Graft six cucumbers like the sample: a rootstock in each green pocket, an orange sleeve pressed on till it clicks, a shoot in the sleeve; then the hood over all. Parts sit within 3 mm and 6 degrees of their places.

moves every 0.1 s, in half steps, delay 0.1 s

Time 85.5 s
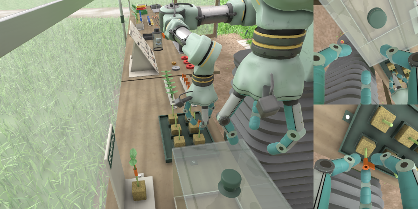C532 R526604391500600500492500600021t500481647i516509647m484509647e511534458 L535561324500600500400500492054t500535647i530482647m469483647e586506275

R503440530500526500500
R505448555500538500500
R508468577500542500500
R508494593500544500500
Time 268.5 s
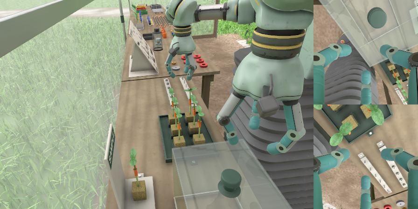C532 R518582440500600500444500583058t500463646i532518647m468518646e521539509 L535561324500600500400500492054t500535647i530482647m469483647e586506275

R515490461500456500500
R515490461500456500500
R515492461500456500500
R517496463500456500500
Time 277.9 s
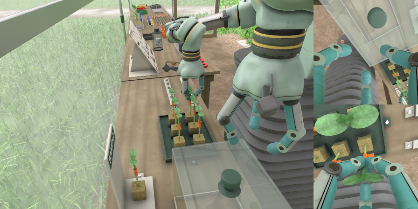C532 R523599426500600500563500577000t500491647i505503647m491505646e517554494 L535561324500600500400500492054t500535647i530482647m469483647e586506275

Rt500501500i499500500m501500500
Rt500498500i501501500m499501500
Rt500497500i503501500m497501500
Rt500496500i504502500m496502500
Rt500492500i510506500m493504500
Rt500485500i516509500m486508500
Rt500479500i521512500m481511500
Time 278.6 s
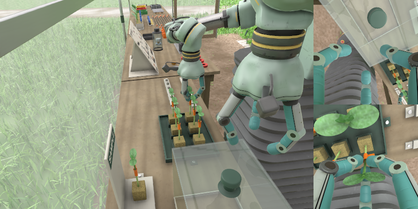C532 R523600426500600500563500577013t500485647i511506647m487507646e517554494 L535561324500600500400500492054t500535647i530482647m469483647e586506275

Rt500481499i519511500m483510500
hold
Rt500495500
hold
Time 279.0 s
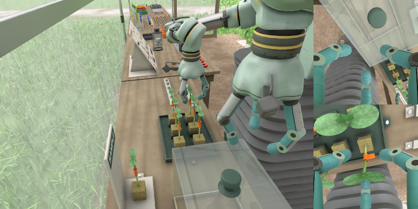C532 R523600426500600500563500578053t500465646i530517647m470517646e517554494 L535561324500600500400500492054t500535647i530482647m469483647e586506275

hold
hold
R500494500498492500500t500503499i497499499m502499499 L491502493
R498492500498482500500t500504499i495497499m505498499 L477506482
R494490499500476500500t500502500i498499500m502499500 L463512467
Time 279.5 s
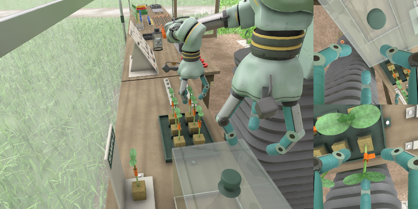C532 R523599426500600500561500579056t500465647i531518646m469518646e517554494 L534561323500600500400500492054t500535647i530482647m469483647e586506275

R494488499500476500500t500503500i497498500m503498500 L455516460
R496476500500484500500t500499501i502501501m499501501 L457514462
R500460502t500499500 L464510471
R501434510500504502500t500498500 L479504484
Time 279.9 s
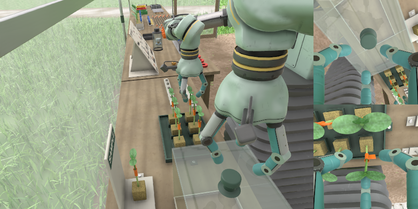C532 R522596425500600500550500586051t500467647i529517646m471517646e516551494 L526564316500600500400500492054t500535647i530482647m469483647e584507275

R504418520500512500500
R504418552500524500500
R503432585500534500500
R501446608500538500500e542476602
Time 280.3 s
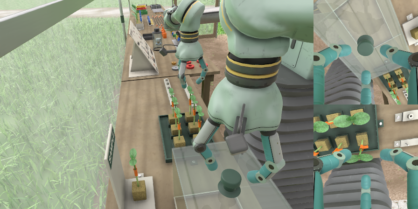C532 R522584429500600500556500583054t500465647i530517647m470518646e516542497 L524565314500600500400500492054t500535647i530482647m469483647e583507275

R502454619500540500500e553480607
R502458619500540500500e561480606
R502458619500542500500e570480604
R500458616500540500500
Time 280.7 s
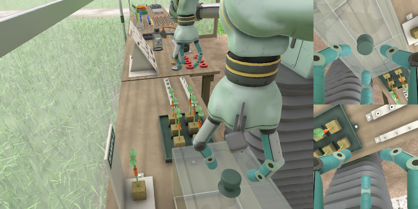C532 R522575452500600499577501564054t500465647i530517647m470518646e525537516 L524565315500600500400500492054t500535647i530482647m469483647e583507275

R502458617500540500500
R502460617502540500500
R502460617502542498500
R503462611500540498500
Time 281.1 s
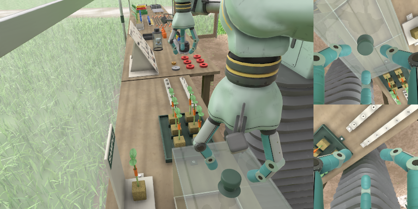C532 R521567474499600500591501542054t500465647i530517647m470518646e540533535 L524565314500600500400500492054t500535647i530482647m469483647e583507275

R502464600500540500500
R501472578500540500500
R501478556502538500500
R501488530502526500500
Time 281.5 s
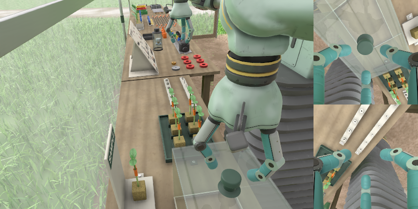C532 R521561491500600499599500517054t500465647i530517647m470518646e556529546 L524565315500600500400500492054t500535647i530482647m469483647e583507275

R501492512
hold
hold
hold
hold
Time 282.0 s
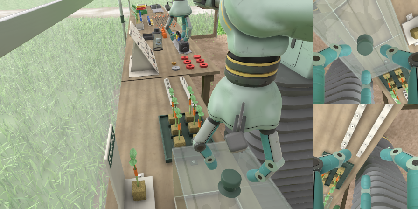C532 R521560494500600500600500508054t500465647i530517647m470518646e558528547 L524565314500600500400500492054t500535647i530482647m469483647e583507275

hold
R504500498
hold
hold
hold
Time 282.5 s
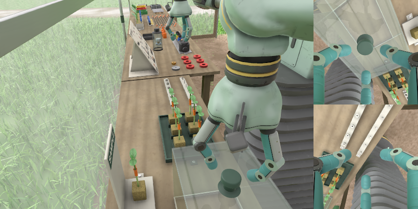C532 R522561493500600500600500509054t500465647i530517647m470518646e558528547 L524565315500600500400500492054t500535647i530482647m469483647e583507275

L502508498
L502518496
L502532494
L502538494
L504538496
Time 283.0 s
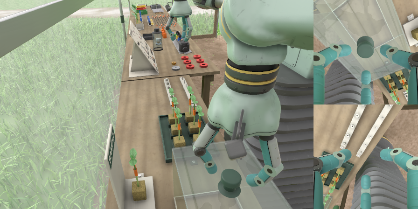C532 R522561493500600500600500509054t500465647i530517647m470518646e558528547 L524568314500600500400500492054t500535647i530482647m469483647e583509274

L502530498
L504518500
hold
hold
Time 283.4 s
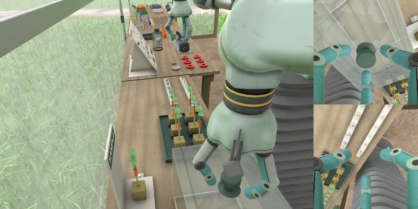C532 R522561493500600500600500509054t500465647i530517647m470518646e558528547 L524574313500600500400500492054t500535647i530482647m469483647e583512274

hold
Lt500495500i496503500m505502500
Li495503500
Lt500494500m505503500
Lt500494500i495503500m505503500
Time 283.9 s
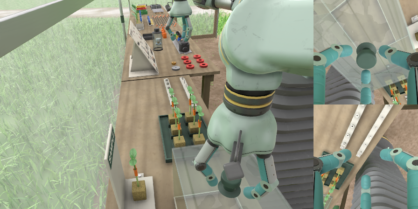C532 R522561493500600500600500509054t500465647i530517647m470518646e558528547 L524574313500600500400500492048t500531647i528484647m472484647e583512274

Lt500495500i495503500m505503500
Lt500494500i495503500m505503500
Lt500495500i495503500m505503500
Lt500495500i495503500m505503500
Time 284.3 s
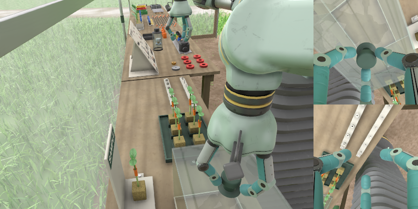C532 R522561493500600500600500508054t500465647i530517647m470518646e558528547 L524574313500600500400500492035t500525647i522487647m478487647e583512274

L502498500t500500499i495503500m503501500
Lt500498499i498501499m503501499
Lt500492497i492504496m509505496
Lt500487496i487507493m514508493
Lt500486495i485508493m516509492
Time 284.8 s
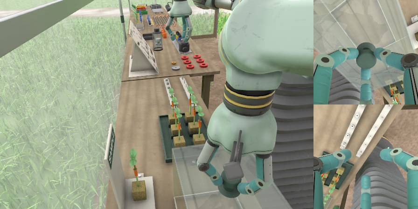C532 R522561493500600500600500509054t500465647i530517647m470518646e558528547 L524574313500600500400500492029t500523647i519489647m480488647e583512274

hold
Lt500488495i486509493m515510492
hold
Lt500490496i489507494m513508494
hold
L502494500
L502482502
L502464504
L501436514t500489495i487508493m514510492
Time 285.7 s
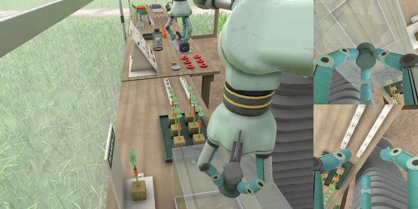C532 R521561493500600500600500509054t500465647i530517647m470518646e558528547 L524574313500600500400500492028t500522647i518489646m480488647e583512274

L500414528t500487495i485509493m516511492
L498398542t500486494i484510492m517512491e480440526
R502498502 L498390552502500502500e479432532
L495388558
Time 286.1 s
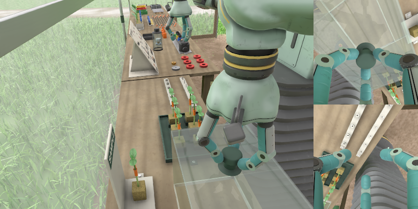C532 R522561493500600500600500508054t500465647i530517647m470518646e558528547 L524561317500600500400500492028t500522647i518489646m480489647e581505276

L497390560
L497394564500502502500
L496400570
L497410582502502502500
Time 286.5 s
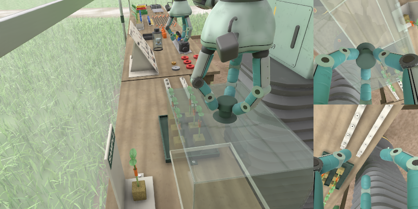C532 R521561493500600500600500508054t500465647i530517647m470518646e558528547 L523541328499600501400499492028t500522647i518490646m481489647e577493283

L496422592
L497438604502500502500
L495452610
L494470616502500502500e446462574
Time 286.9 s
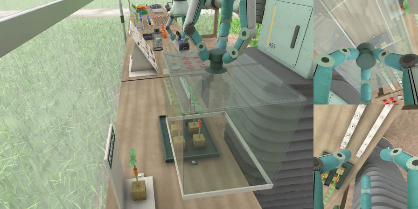C532 R521561493500600500600500508054t500465647i530517647m470518646e558528547 L522528342498600501400498493028t500522647i518490646m481489647e570482294

L496480618e443468576
L498488618502500502500e443474578
L498490618e445478582
L496492618502500502500e446480588
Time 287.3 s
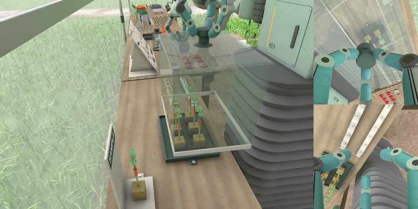C532 R521561494500600500600500509054t500465647i530517647m470518646e558528547 L520523367497600501400497493028t500522647i518490646m481489647e560475308

L496490618e452482592
L496490618504502502500e456484595
L498496616
L497518604
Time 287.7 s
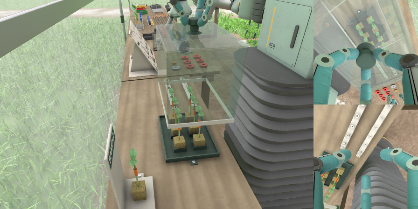C532 R521561494500600500600500508054t500465647i530517647m470518646e558528547 L519522389496600502400496493028t500522647i518490646m481489647e551471325

L499546586502500502500
L500578552
L502600522i484509492m517512491
L502614500
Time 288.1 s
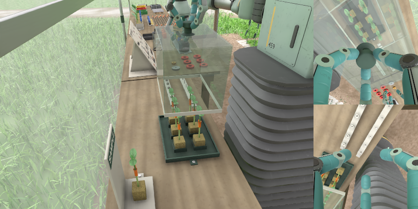C532 R521561494500600500600500509054t500465647i530517647m470518646e558528547 L518530407495600503400495494028t500522647i518490646m481489647e543473338

L502616494
L504610496
L504600498
L504580500
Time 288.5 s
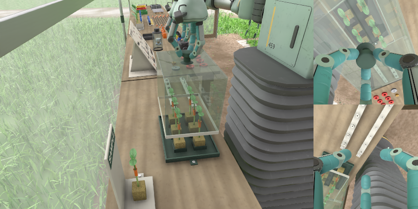C532 R521561493500600500600500509054t500465647i530517647m470518646e558528547 L517549407495600503400495494028t500522647i518489646m480489647e535485337

L504556498
L504528498
hold
hold
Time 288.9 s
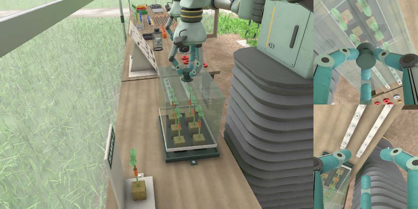C532 R521561494500600500600500508054t500465647i530517647m470518646e558528547 L518565407495600503400495494028t500522647i518489646m480489647e531492337

hold
hold
hold
L502494496
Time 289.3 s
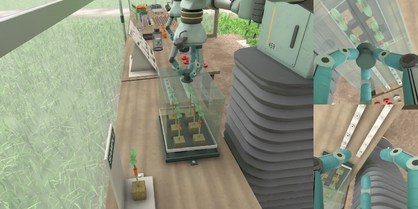C532 R521561494500600500600500509054t500465647i530517647m470518646e558528547 L518565407495600503400495494028t500522647i518489646m480489647e531492337

L502494494
hold
L502496496
hold
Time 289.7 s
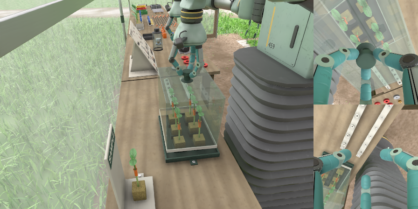C532 R521561494500600500600500508054t500465647i530517647m470518646e558528547 L518565407495600503400495494028t500522647i518489646m480489647e531492336

hold
L504504498502500502500
L506512499504500504500
L504516496
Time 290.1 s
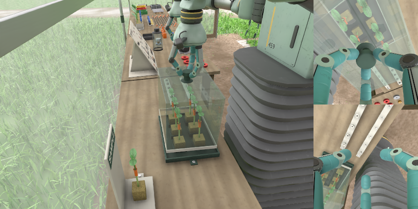C532 R521561494500600500600500509054t500465647i530517647m470518646e558528547 L518565407495600503400495494028t500522647i518489646m480489647e531492336

L504516496
L504510494
L509506493
L515500489
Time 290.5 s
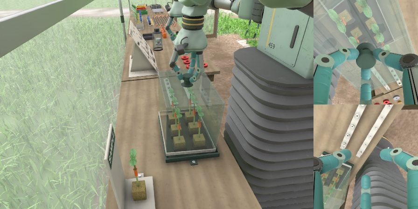C532 R521561494500600500600500508054t500465647i530517647m470518646e558528547 L518569407493600505400494494028t500522647i518489646m480489647e530495335

L517498485
L513496489498500500500
L504498494498500498500
L496502504497500494500
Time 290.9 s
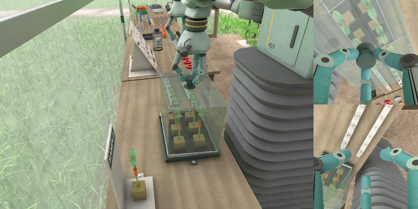C532 R521561494500600500600500509054t500465647i530517647m470518646e558528547 L520570405493600505400493494028t500522647i518489646m480489647e530495334

L489506507497500494500
L485506511497500494500
L485504511496500496500
L489500509
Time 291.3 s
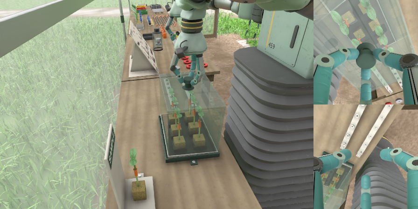C532 R521561494500600500600500509054t500465647i530517647m470518646e558528547 L518571406496600502400496494028t500522647i518489647m480489647e529496337

L494498503
L498500500
L502502498
hold
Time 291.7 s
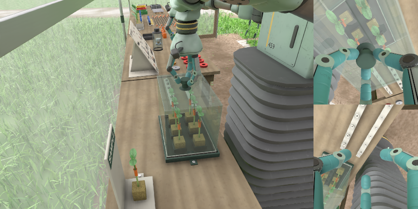C532 R521561494500600500600500508054t500465647i530517647m470518646e558528547 L516572407498600501400498494028t500522647i518489646m480489647e528497339

hold
L502500498t500489495i488507494m513510493
Lt500496498i496502498m504503498
Lt500501500i501500500m499500500
Lt500502500i502499500m498499500
Lt500503500i503498500m497498500
Lt500504500i504498500m497498500
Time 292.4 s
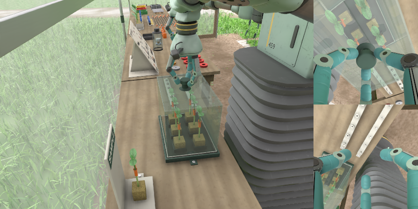C532 R521561494500600500600500508054t500465647i530517647m470518646e558528547 L516573407498600501400498494032t500524647i520489647m478488647e528497339

Lt500511500i510494500m491494500
Lt500512500i512493500m490494500
hold
hold
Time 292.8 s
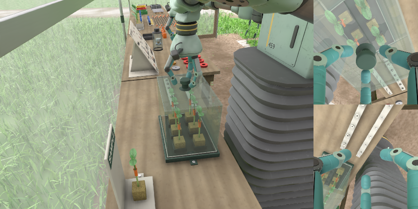C532 R521561494500600500600500508054t500465647i530517647m470518646e558528547 L516573407498600501400498494053t500535647i529483647m470483647e528497339

hold
hold
L502494498
L504480498
L504458496
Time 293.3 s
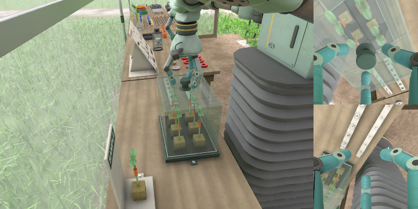C532 R521561494500600500600500509054t500465647i530517647m470518646e558528547 L516573407498600501400498494060t500538647i533481647m467481647e528497339

L507430489
L510412477
L518414451
L526430432
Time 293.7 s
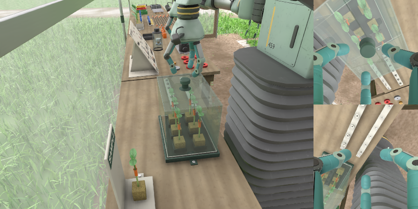C532 R521561494500600500600500509054t500465647i530517647m470518646e558528547 L517560405498600501400498494060t500538647i533481647m467481647e531491337

L526454428
L521470442500500498500
L513484467
L507492487
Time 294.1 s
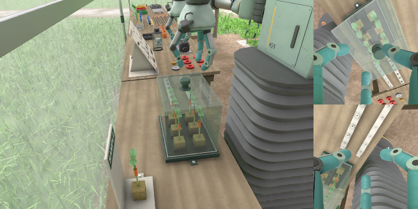C532 R522560493500600500600500509054t500465647i530517647m470518646e558528547 L521552394498600502400498494060t500538647i533481647m467481647e539486325

hold
hold
hold
hold
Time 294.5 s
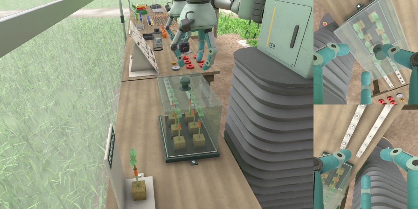C532 R521561494500600500600500508054t500465647i530517647m470518646e558528547 L521551393499600501400499494060t500538647i533481647m467481647e540485324

hold
hold
L502500496
hold
hold
